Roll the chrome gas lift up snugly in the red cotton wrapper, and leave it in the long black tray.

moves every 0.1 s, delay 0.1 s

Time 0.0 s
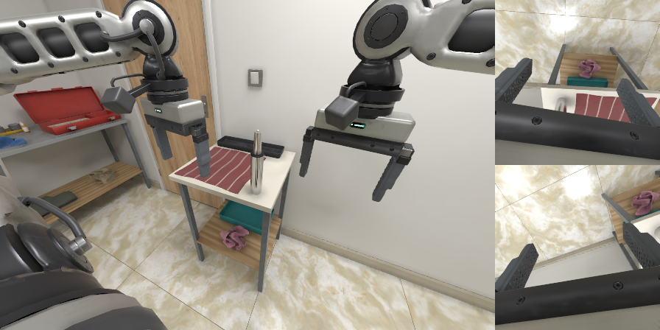C532 R540547308500600500417500556110e586504253 L467546322500600500417500556110e400505300 E534532

hold
B500500502
B500500507
B500500514
B501500521
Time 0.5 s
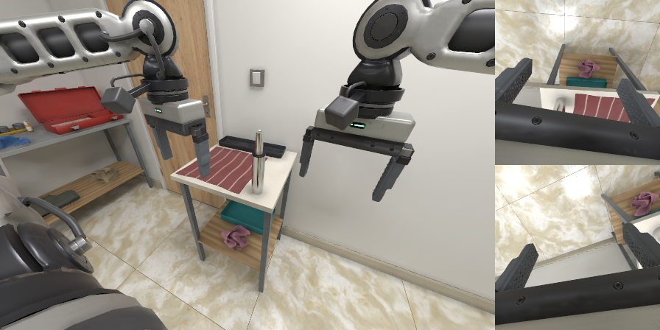C532 R540547308500600500417500556110e586504252 L467546322500600500417500556110e401505300 E534532

B501500528
B501500534
R499500500 L499500500 B501500540
B501500546
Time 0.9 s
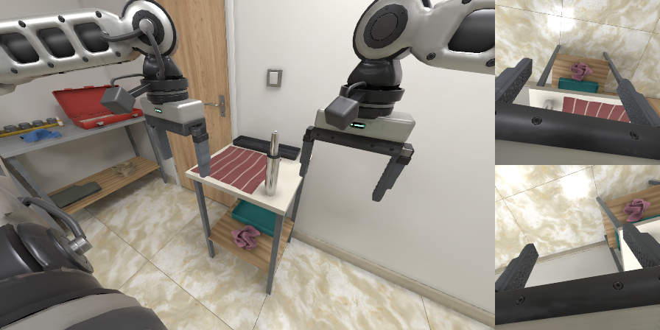C532 R540547308500600500417500556110e586504251 L467546322500600500417500556110e401505301 E534532

B501500552
B501500558
B502500563
L499500499 B502500566
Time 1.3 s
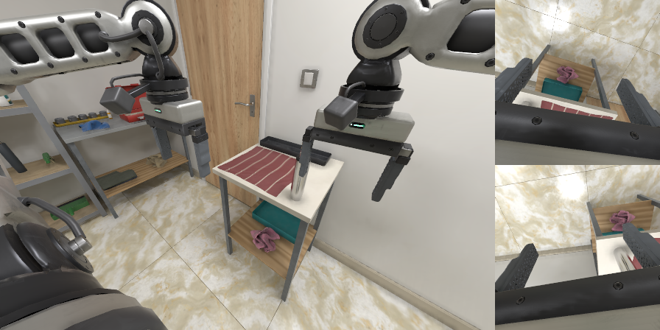C532 R540547308500600500417500556110e586504250 L467546322500600500417500556110e402505302 E534532

R500500501 B502500570
B502500574
R499500500 B502500577
B502501579
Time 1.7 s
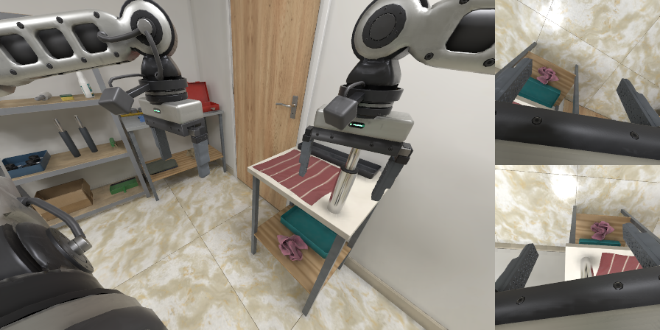C532 R540547308500600500417500556110e586504250 L467546322500600500417500556110e402505302 E534532

B502501581
B502500582
B501500582
B502500582
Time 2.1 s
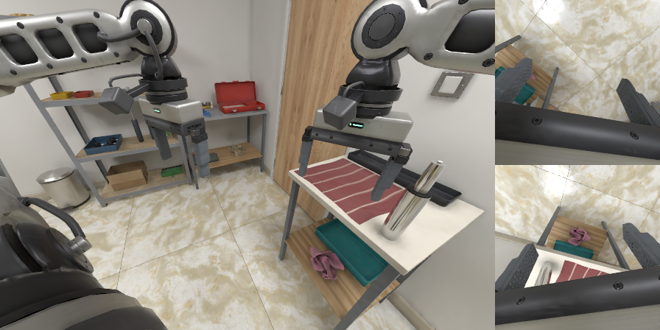C532 R540547308500600500417500556110e586504250 L467546322500600500417500556110e402505302 E534532

B502500582
B502500581
L500500500 B502500579
B502500576
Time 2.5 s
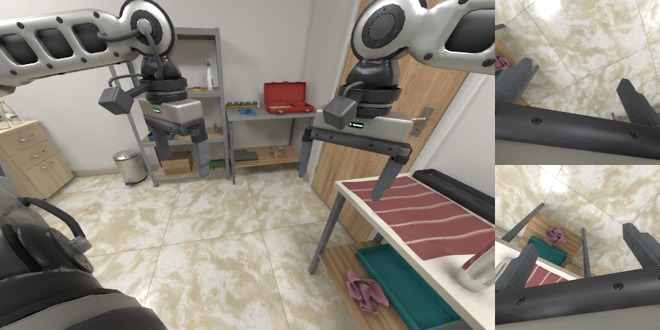C532 R540547308500600500417500556110e586504250 L467546322500600500417500556110e402506302 E534532

B502500573
B502500570
B501500567
B501500562
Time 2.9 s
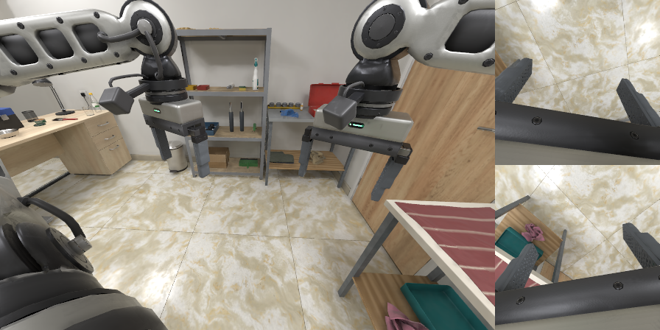C532 R540547308500600500417500556110e586504250 L467546322500600500417500556110e402506302 E534532

B501500557
B502500552
B502500546
R501500500 L501500500 B501500540
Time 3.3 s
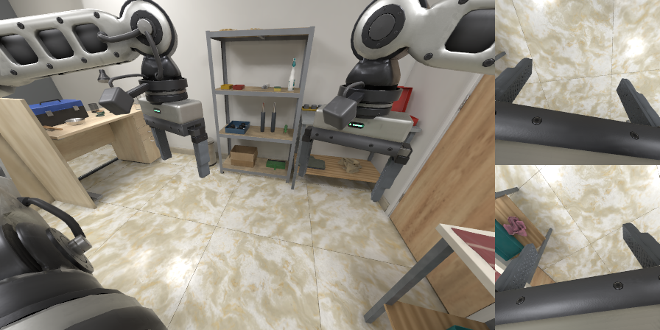C532 R540547308500600500417500556110e586504251 L467546322500600500417500556110e401506301 E534532

B500501534
B501500527
B501500520
B500500514
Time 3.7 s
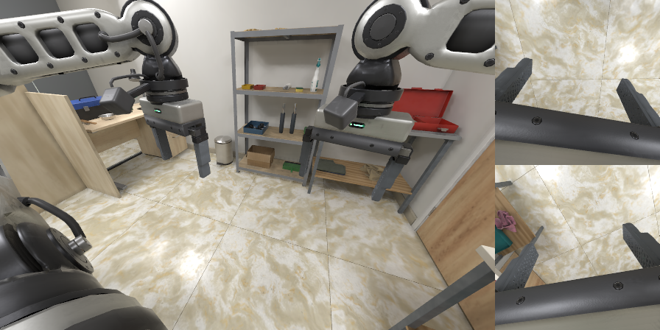C532 R540547308500600500417500556110e586504252 L467546322500600500417500556110e401505300 E534532

R501500499 L501500500 B500500507
B503500499
B509500489
B518500478
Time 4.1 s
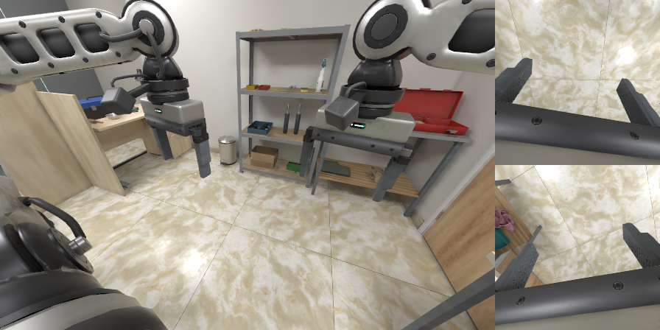C532 R540547308500600500417500556110e585504253 L467546322500600500417500556110e400505299 E534532

B528499467
L502500502 B537498457
B544498449
R502500500 B550498441
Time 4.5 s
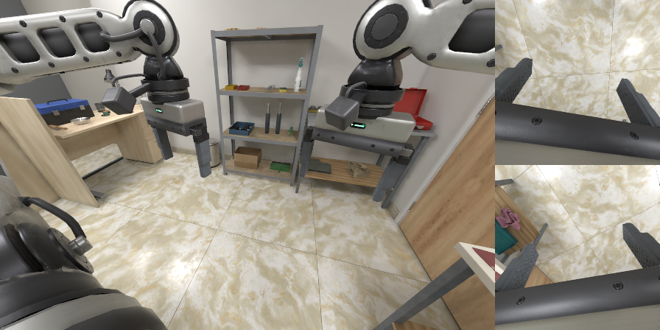C532 R540547308500600500417500556110e584504252 L468546322500600500417500556110e398505296 E534532

B555497434
B560496429
B563495425
L501500500 B564495423
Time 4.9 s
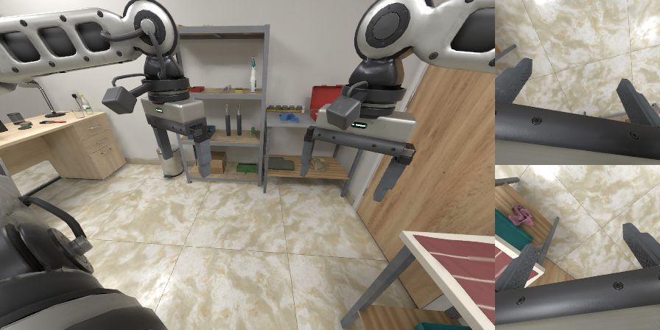C532 R541547308500600500417500556110e583504252 L468546322500600500417500556110e396504294 E534532

B565495423
B564496424
B562496426
B559496430
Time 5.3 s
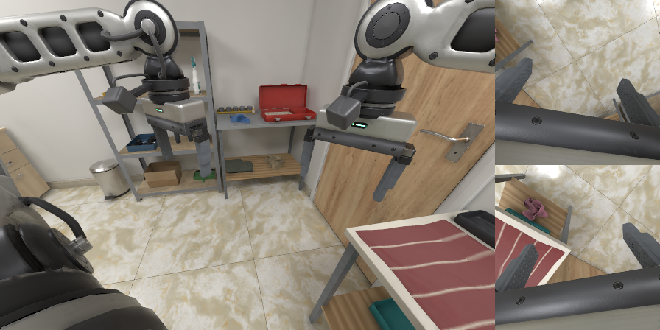C532 R541547308500600500417500556110e583504252 L468546322500600500417500556110e396504294 E534532

R500500499 B555496435
B549497442
B541498450
B534499459
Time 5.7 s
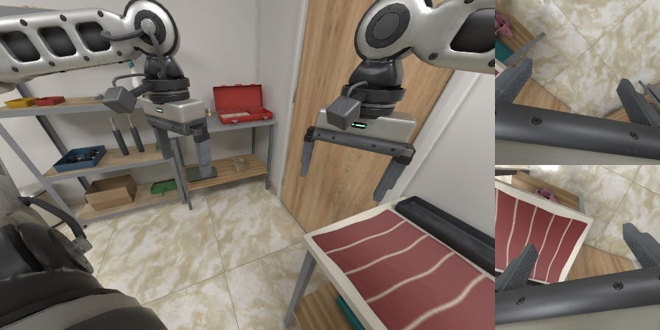C532 R541547308500600500417500556110e584504252 L468546322500600499417500556110e397504296 E534532

B526499469
L499500499 B517500480
B508500490
R497499499
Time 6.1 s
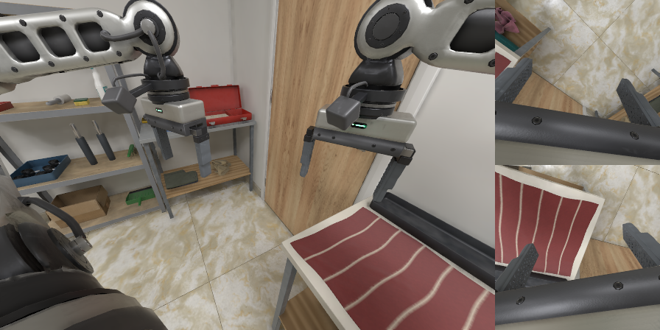C532 R540547308500600500417500556110e585504252 L467546322500600500417500556110e400504299 E534532

L498500499
L499500500
hold
hold
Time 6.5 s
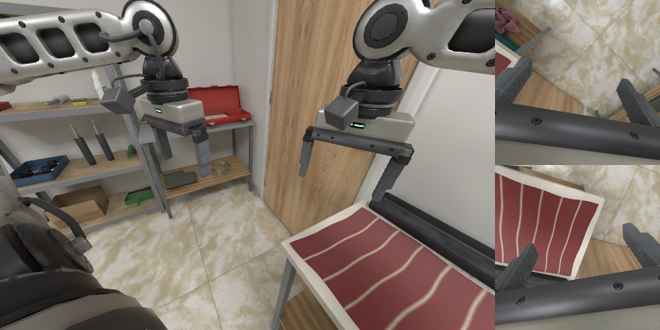C532 R540547308500600500417500556110e586504253 L467546322500600500417500556110e400505300 E534532

hold
hold
E490503
E466509
E433517
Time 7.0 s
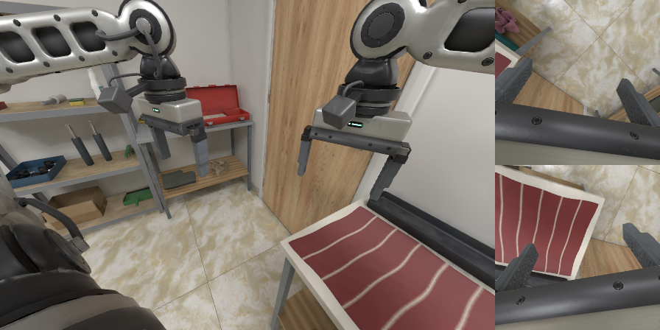C532 R538547309500600500416500554110e585504255 L465546321500600500416500554110e399505297 E533532

E401526
E376533
E361536
E360536
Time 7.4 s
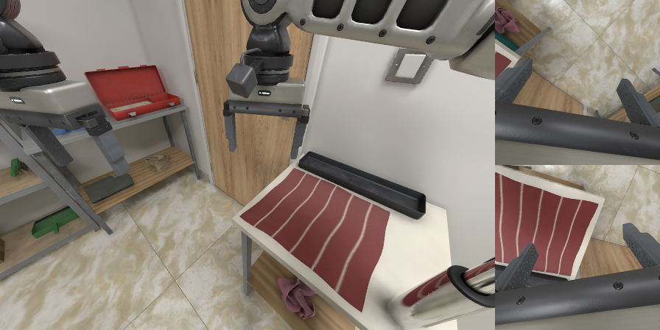C539 R500545318500600500401500514110e565501289 L429543299500600500401500514110e378502250 E508539

E372533
E396527
E430519
hold
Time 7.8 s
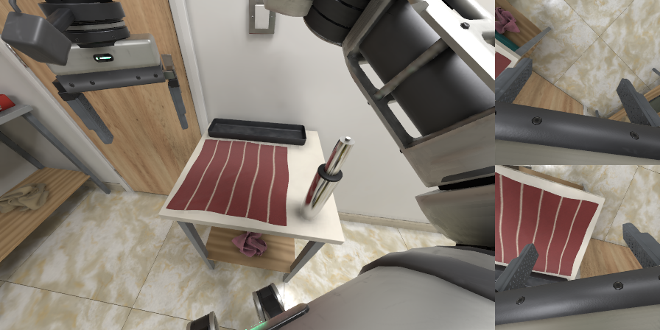C547 R454541307500600500408500461110e524498315 L402540254500600500408500461110e384499186 E477547

hold
hold
hold
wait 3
R508498515503492499500 L502504502502500496497
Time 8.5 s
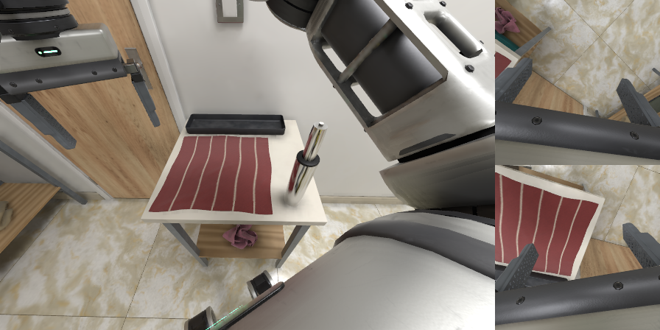C548 R447541303500600500411500454110e517497317 L400540246500600500412500453110e388498176 E472548

R518496532507483498500 L503508504505499492490
R526496544510476497500 L504511506507499488500
R532496551512472496500 L506513507508499485491
R537496554514470495500e539499511 L507515508509498483500
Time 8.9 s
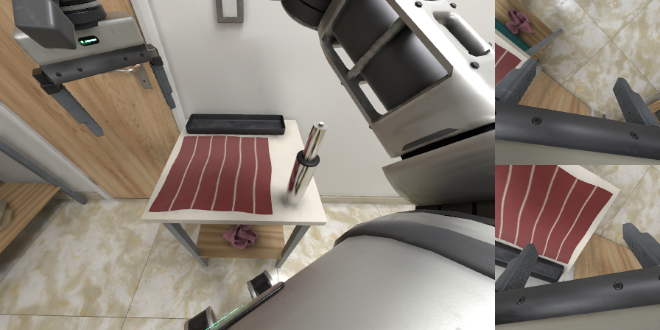C548 R454540315501600509424507435110e524498320 L401543247511599506413513453100e385506175 E472548

R540497553515470495500e544500510 L507517509509498482493
R542498549516470494500e548502508 L507517510509497482500
R544500546517471494500e552505506 L508517511509497483492
R546501543518472494500e558509502 L508518513509496483500
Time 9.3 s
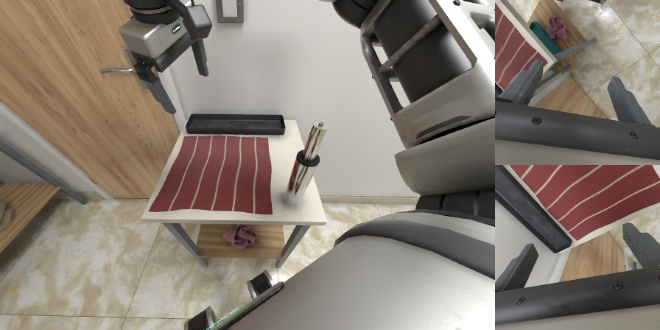C548 R472538338499595532461529413110e543498325 L404550251537591521422542454084e381532176 E472548

R549503540519472493500e563513497 L509520514509495483492
R551505535520473492500 L509521517508494483500
R553506531521474493500 L510522520506493484492
R555508526521475493500 L511523523505491487500
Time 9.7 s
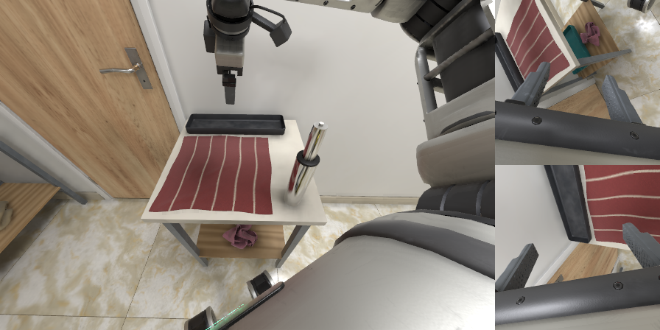C548 R493540356489582556503556418110e570504324 L408558258557574535440567456068e386557179 E472548

R556510521522476493500 L511523524503490489492
R555512515523478493500 L510522525500489492500
R554513510523479493500 L510522527497488495492
R554514504524479493500 L510521528494488499500
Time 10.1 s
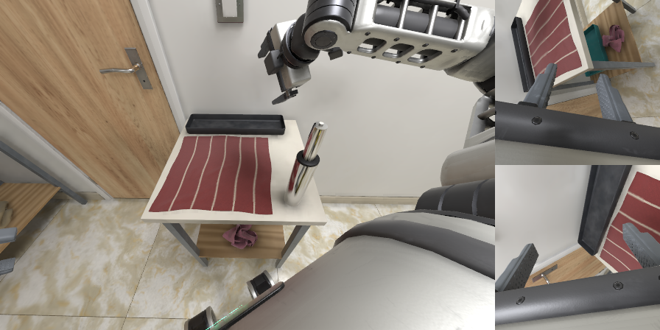C548 R517544365473562574536578448110e602521308 L413569268563562547460578451052e391568180 E472548

R553515499524479494500e542538417 L509519527492488502493
R548516493523481494500e527530420 L508517525490488504500
R542516489522482494500 L507515524489489506500
R534513489519485495500 L506512520489490506496
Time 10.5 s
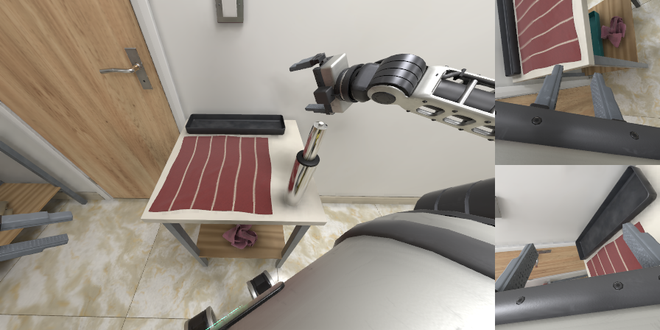C548 R539551365453538580554584492110e620537274 L417577280553568550469571436037e388568187 E472548

R524508490515490497500 L504508515491492505500
R517506491512493498500 L503506511493495504500
R516506492511493498500 L503506510493495504500
R516508489512491497500 L504506511492494505500
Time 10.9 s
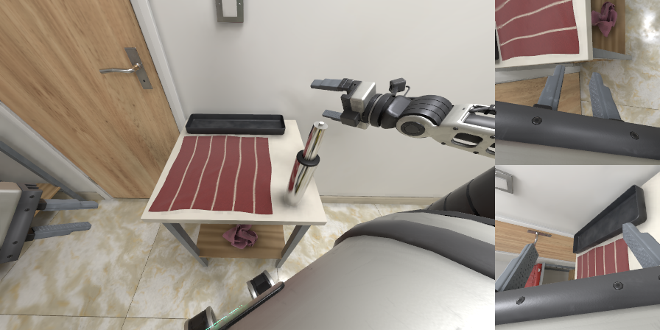C548 R552556360441522578558579521110e622528258 L419581288542579545472558424033e386568198 E472548

R520513479517487495500 L505507514489493507500
R523518469522483494500 L505508517487491508500
R520521460524481493500 L505507518485490509500
R513521454525480492500 L506507517485490510500e505491547
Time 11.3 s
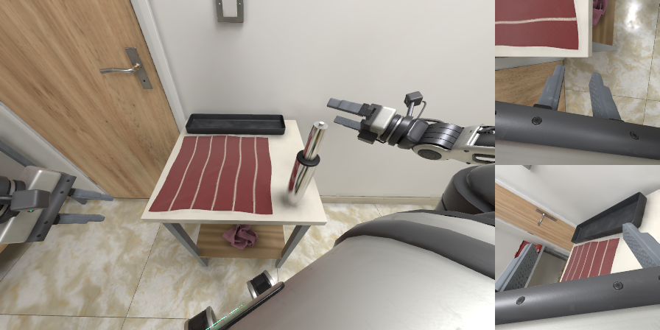C548 R560561351428508569556565551110e621517257 L421585294529589535477542412033e387569213 E472548

R504521449526479491500 L506506516485490510500e502482543
R493520446526479490500 L505505514485491509500e502478540
R482519445525480490500 L504504513486491508500e505479537
R475516447522481490500 L504503512488492508500e507481532
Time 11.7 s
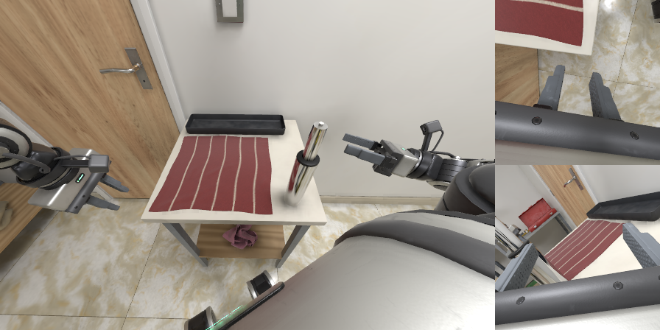C548 R563571329411497545542531585110e622520256 L424588301511598516486517402033e388562233 E472548

R474512456518484491500 L503502509490494506500e506482525
R478509468513489494500 L502501506493496504500e504485517
R487504484507494497500 L501500503497498502500e502492508
hold
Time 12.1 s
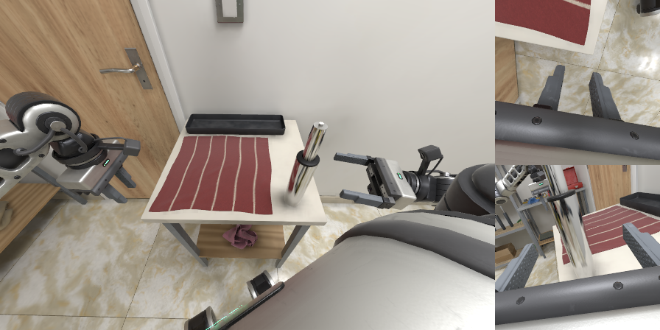C548 R553577310403499523523502597110e622521254 L425589305501600501495501400033e391555244 E472548

hold
hold
R488504503
R476508506500500500492
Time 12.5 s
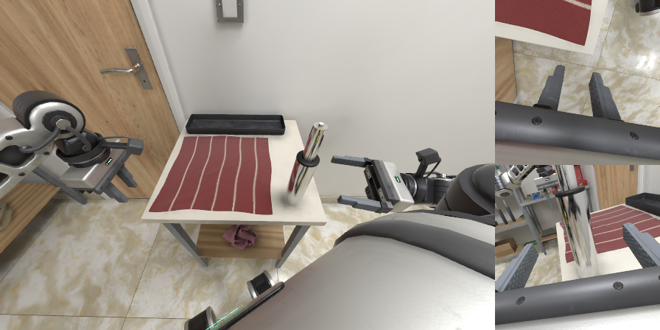C548 R552577309402500521521500598110e622521254 L425589305500600500495500400033e391554245 E472548

R468508507500499500500
R466506507499499500485
R468503506
R472501506500500500488
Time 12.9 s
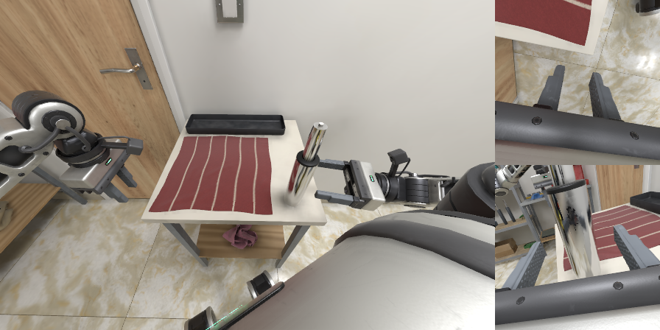C548 R539580311402500520520500598087e622526262 L425589305500600500495500400033e391554245 E472548

R479500505
R486500503
R494500501
hold
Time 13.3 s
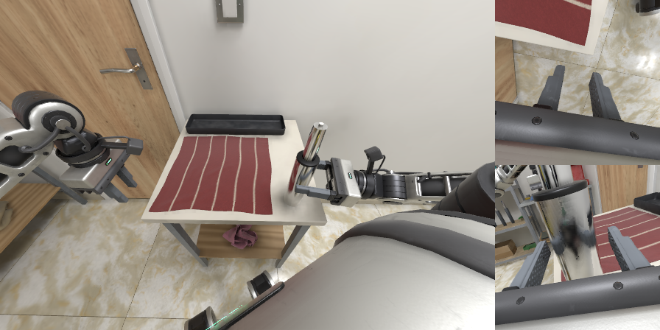C548 R529580314402500520520500598075e621529269 L425589305500600500495500400033e391554245 E472548

hold
R500500500500500499460
R500500500500500499460
R500500500500500500460
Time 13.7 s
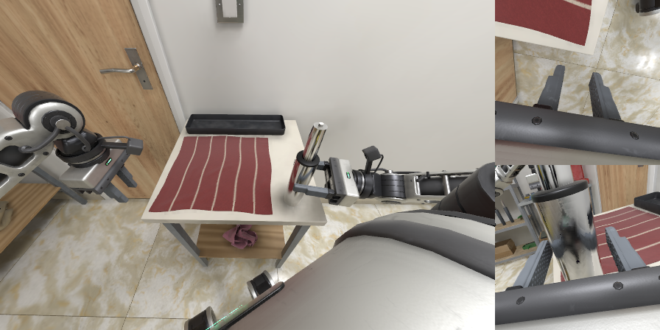C548 R529580314402500520520500598054e621529269 L425589305500600500495500400033e391554245 E472548

R500500500500500500490
R500494500500500500490
R500482501500500500490
R500471500
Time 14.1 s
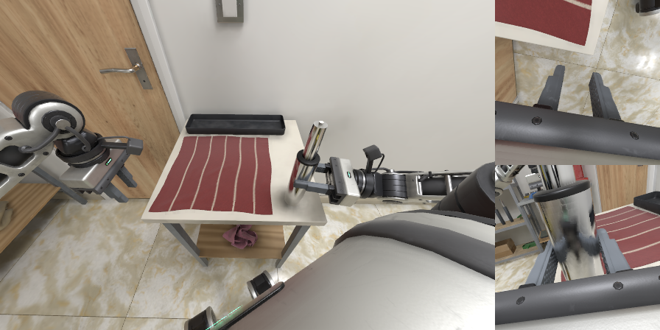C548 R529579314402501521521500598049e621529268 L425589305500600500495500400033e391554245 E472548

R499468499
R499475499
hold
hold
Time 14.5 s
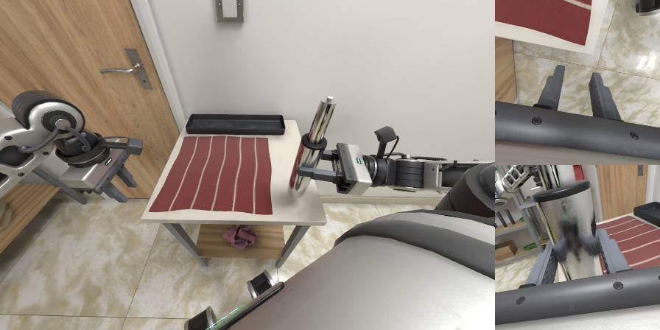C548 R529568314402501520520500598049e622524260 L425589305500600500495500400033e391554245 E472548

R500498500
hold
hold
R495501511500497495500
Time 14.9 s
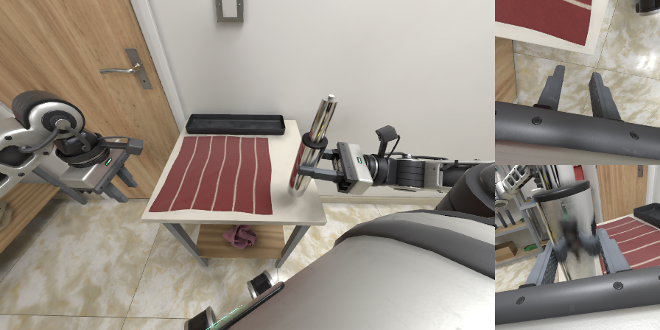C548 R529568314402501520520500598049e622524260 L425589305500600500495500400033e391554245 E472548

R490505523499493488500
R485508532499490483500
R482510536499489479500
R479510535499490477500
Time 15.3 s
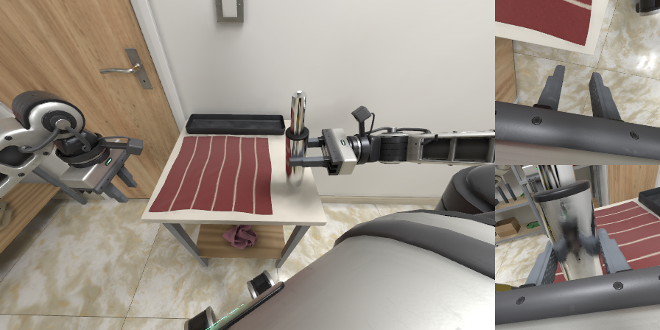C548 R524571324403522508508499600049e621523271 L425589305500600500495500400033e391554245 E472548

R478510531499492477500
R478510525499494478500
R477510521500496478500
R475512517500497477500
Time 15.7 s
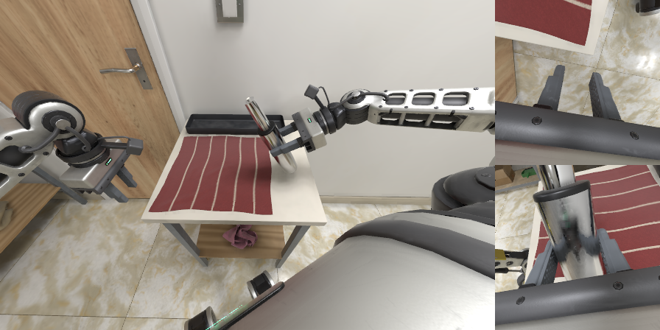C548 R514577336417555495495501600049e614527291 L425589305500600500495500400033e391554245 E472548

R473514514500498475500
R472515510501500474500
R471515505502501474500e453515542
R471516499502501475500e448509539
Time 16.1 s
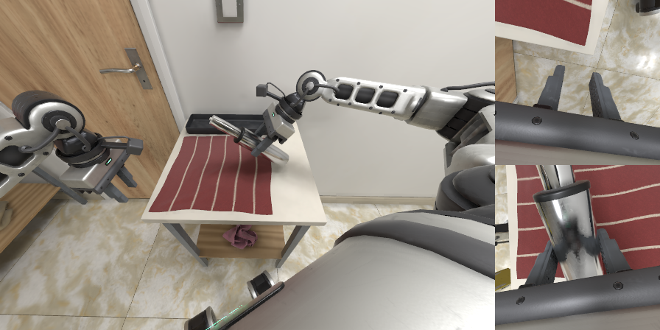C548 R502585341444583493493503600049e600539310 L425589305500600500495500400033e391554245 E472548

R471515495502502475500e442506535
R470516491502503475500e437504530
R469516488503503476500e434502524
R474519487503503480500e441504515
